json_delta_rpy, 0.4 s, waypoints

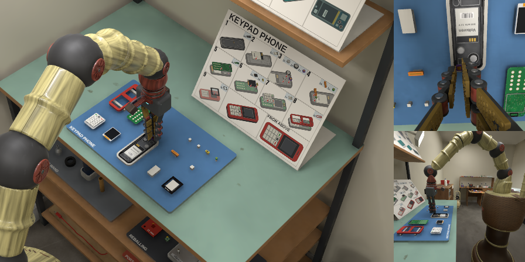R 658 223 51, 0 0 -100, -2 100 0, 9. Camera -155 -689 1502, 48 44 -76, 70 -71 3

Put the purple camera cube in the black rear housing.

{"arm": {"position": {"x": -4.1, "y": 2.9, "z": -9.6}, "rotation": {"roll": 0.3, "pitch": 0.2, "yaw": 0.0}}}
